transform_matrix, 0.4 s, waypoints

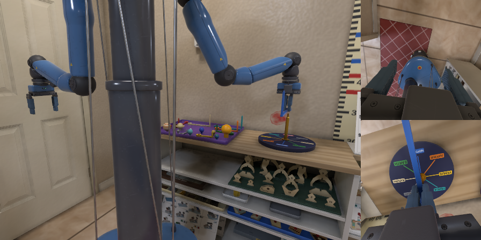R 72 -714 186, 0 0 -100, 69 72 -1, 9. L 281 451 185, 2 3 -100, 76 -65 0, 94. Base. Camera -783 -60 339, 97 -15 -21, -16 -99 -1
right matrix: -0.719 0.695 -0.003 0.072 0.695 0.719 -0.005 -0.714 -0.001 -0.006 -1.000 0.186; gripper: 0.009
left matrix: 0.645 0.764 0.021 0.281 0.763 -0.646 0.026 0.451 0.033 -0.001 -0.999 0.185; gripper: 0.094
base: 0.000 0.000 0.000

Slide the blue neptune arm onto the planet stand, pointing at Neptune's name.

right matrix: -0.710 0.704 0.005 0.069 0.704 0.710 -0.002 -0.715 -0.005 0.002 -1.000 0.095; gripper: 0.000
left matrix: 0.645 0.764 0.020 0.281 0.763 -0.646 0.026 0.451 0.033 -0.001 -0.999 0.185
